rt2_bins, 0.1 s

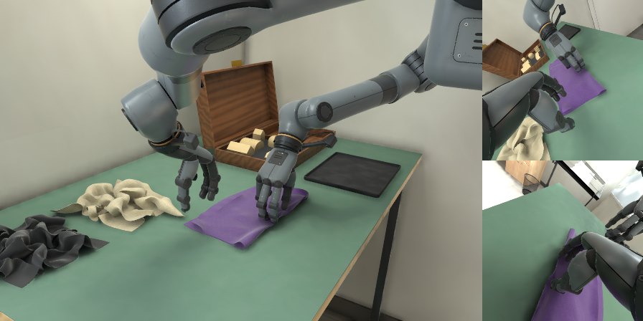R 397 -24 801, 0 -1 -100, 3 100 -1, 50, tips 16 13 124, 27 80 124, 6 79 124, -13 40 67. L 491 152 872, -2 1 -100, 3 100 1, 50, tips 17 -14 124, 27 -80 125, 6 -80 125, -13 -40 67. Base. Camera 42 745 1224, 48 -81 -34, -85 -52 4

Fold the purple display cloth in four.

0 128 128 127 128 128 128 124 128 128 128 128 128 128 128 128 128 128 128 128 128 128 128 128 128 128 121 128 128 128 128 128 128 128 128 128 128 128 128 128 128 128
